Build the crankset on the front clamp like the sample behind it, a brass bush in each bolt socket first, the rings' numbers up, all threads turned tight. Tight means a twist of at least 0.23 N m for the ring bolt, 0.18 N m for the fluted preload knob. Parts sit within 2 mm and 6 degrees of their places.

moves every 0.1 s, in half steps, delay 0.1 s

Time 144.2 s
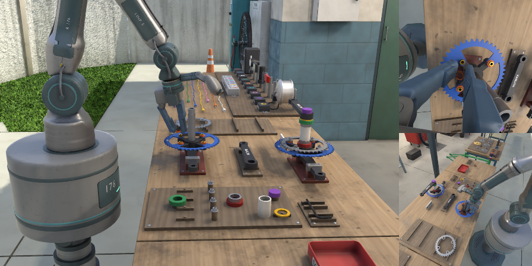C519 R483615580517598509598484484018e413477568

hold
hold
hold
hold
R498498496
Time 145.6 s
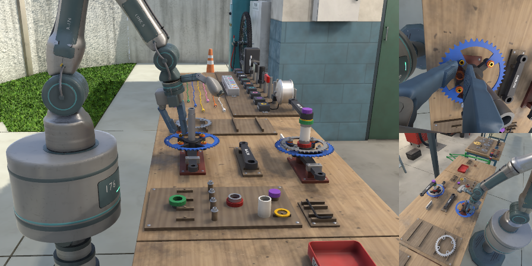C519 R483616580517598509597484484018e414477568

R499502518
R499506524501500497500
R500508526
R500508520
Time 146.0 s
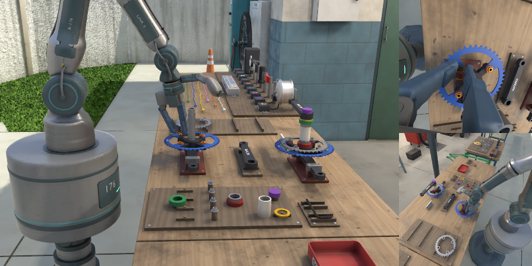C519 R483617584518598509597483484018e415477569

R499506509
R499506503
R498504501
hold
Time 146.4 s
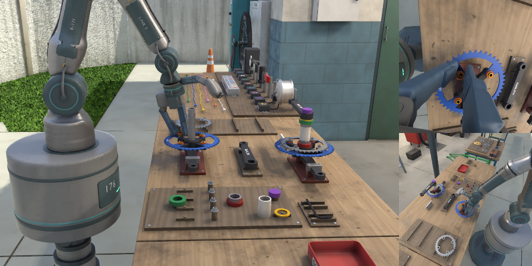C519 R484619586518598510597483484018e417478570

R499500498
hold
R502500499
R500502500
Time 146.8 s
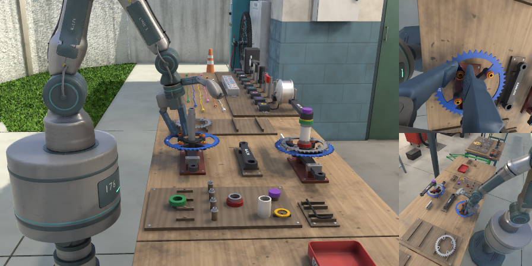C519 R484619586518598510597483484018e418478570

R497502499
R497500499499500498500
hold
hold
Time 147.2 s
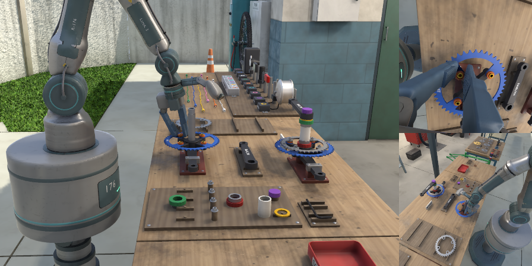C519 R484620586519598509597483484018e419478570

hold
R497498499500500500506
hold
hold
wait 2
